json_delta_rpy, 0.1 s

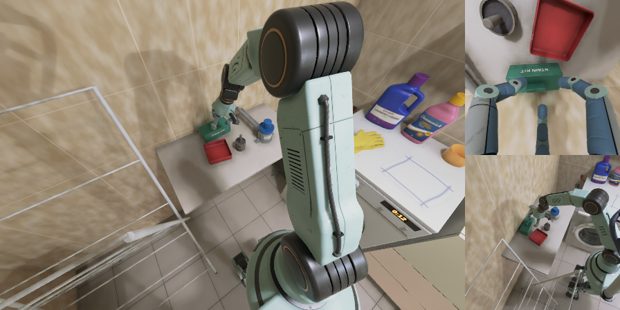R 573 -56 152, 31 13 -94, 39 89 25, 58, tips 0 -37 147, 32 18 146, -32 18 147. Base. Camera 36 174 667, 52 -29 -80, -49 -87 0

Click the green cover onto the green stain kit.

{"done": true}
